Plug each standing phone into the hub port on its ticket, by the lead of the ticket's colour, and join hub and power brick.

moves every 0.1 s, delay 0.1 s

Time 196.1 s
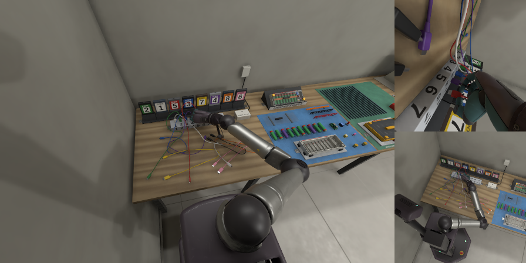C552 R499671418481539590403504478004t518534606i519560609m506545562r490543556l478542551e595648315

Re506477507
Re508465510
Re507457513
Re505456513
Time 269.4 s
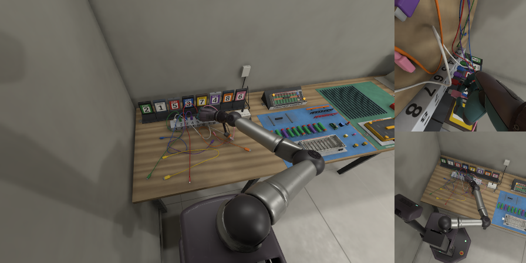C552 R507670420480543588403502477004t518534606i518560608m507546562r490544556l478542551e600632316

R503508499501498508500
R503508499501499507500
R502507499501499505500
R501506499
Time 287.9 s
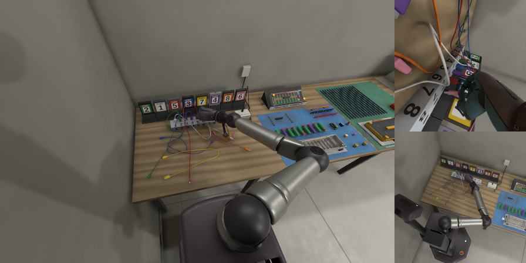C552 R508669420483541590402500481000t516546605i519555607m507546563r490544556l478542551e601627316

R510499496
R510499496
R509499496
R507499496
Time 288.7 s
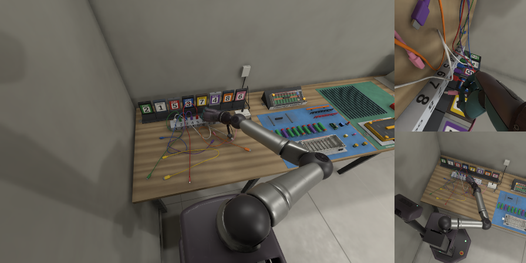C552 R513669418483541590402500481000t516546605i519555607m507546563r490544556l478542551e603630311

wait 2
R500497498
R500495497
R501491495
R502488492499501500500
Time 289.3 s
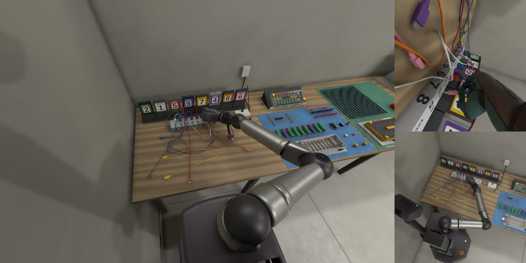C552 R513669418483541590402500481000t516546605i519555607m507546563r490544556l478542551e603629311

R504485488496501500500
R505483485493502500500
R507481481489503500500
R510481479485503500500
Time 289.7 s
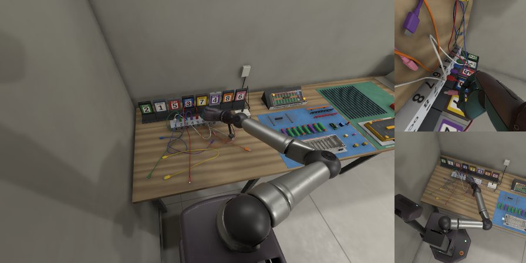C552 R514664414484545588402499483000t516546605i519555607m507546563r490544556l478542551e606618309

R512482475482504500500
R514484473480504500500
R515485470479505500500
R517487468479505500500
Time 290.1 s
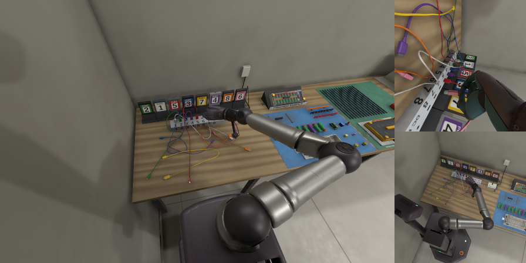C552 R517660408487558580401496486000t516546605i519555607m507546563r490544556l478542551e606605307

R518489467479505501500
R519491465479505502500
R519493464479505503500
R520495463479505503500
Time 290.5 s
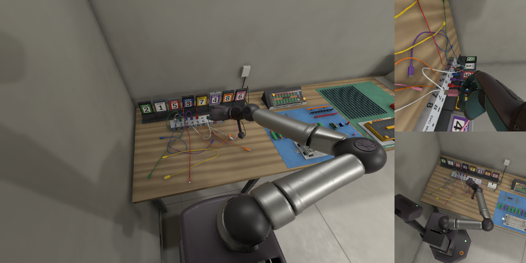C552 R524657396490577563401492494000t516546605i519555607m507546563r490544556l478542551e607590299

R521498462478504503500
R521501462478504503500
R522503462479505504500
R521506462479505505500
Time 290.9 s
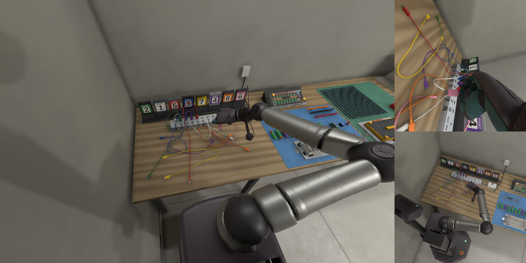C552 R529657385490588547401488500000t516546605i519555607m507546563r490544556l478542551e607586293

R521508463479505505500
R521511464479505505500
R520514465479505506500
R520516466480505506500
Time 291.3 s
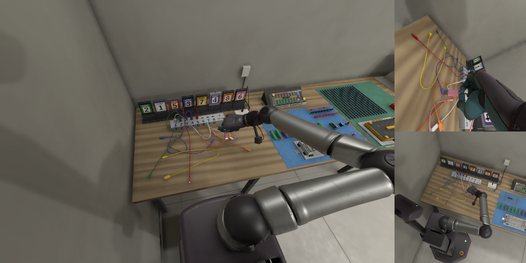C552 R536659373487595527402484509000t516546605i519555607m507546563r490544556l478542551e609585286

R519520468480504507500
R518522471480504507500
R516526473480505508500
R515528476480505508500
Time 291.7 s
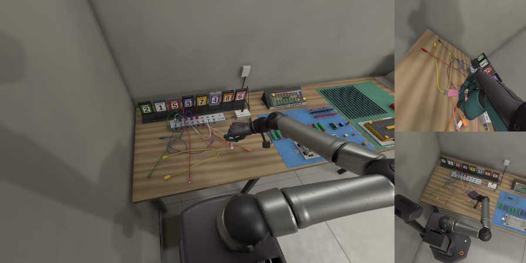C552 R541665362480598507404479518000t516546605i519555607m507546563r490544556l478542551e610587282

R513532478480505508500
R512534481481505508500
R510534484483504508500
R508532488486503507500
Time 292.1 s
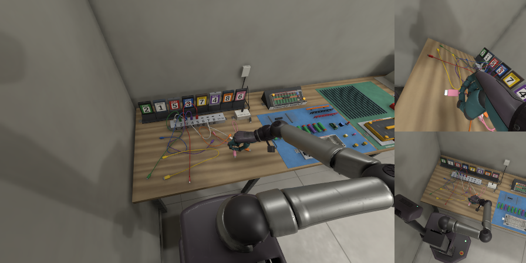C552 R546675354471595488407475528000t516546605i519555607m507546563r490544556l478542551e612593282

R505528491489502505500
R503523494492502503500
R501517496
R500512498
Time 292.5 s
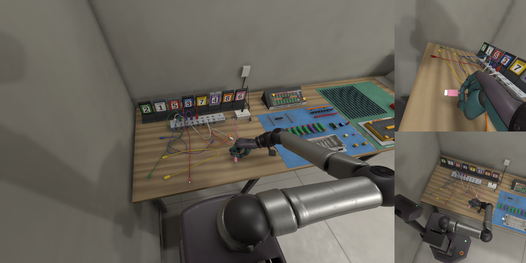C552 R547684350464590476410473535000t516546605i519555607m507546563r490544556l478542551e613601284

R500508499
R500506500500500500500
R500503500
hold
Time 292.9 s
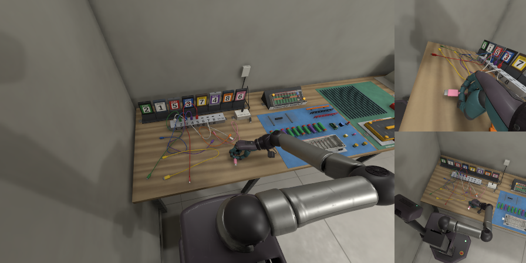C552 R548687350463589475411473536000t516546605i519555607m507546563r490544556l478542551e613603285

hold
hold
hold
hold
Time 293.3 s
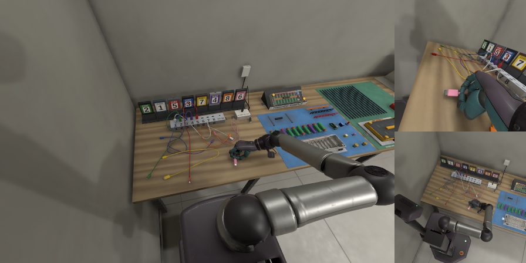C552 R548688350463589475411473536000t516546605i519555607m507546563r490544556l478542551e613603285

hold
hold
hold
hold
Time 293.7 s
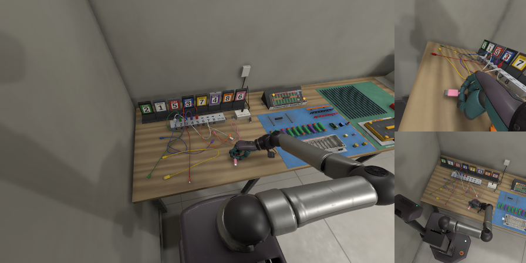C552 R548688350463589475411473536000t516546605i519555607m507546563r490544556l478542551e613603285

hold
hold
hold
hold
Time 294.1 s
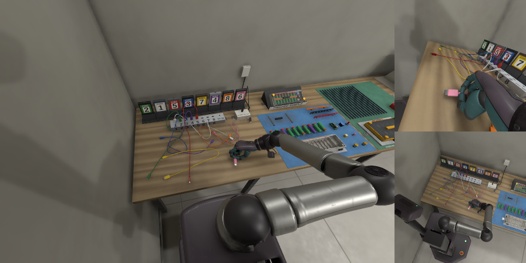C552 R548688350463589475411473536000t516546605i519555607m507546563r490544556l478542551e613603285

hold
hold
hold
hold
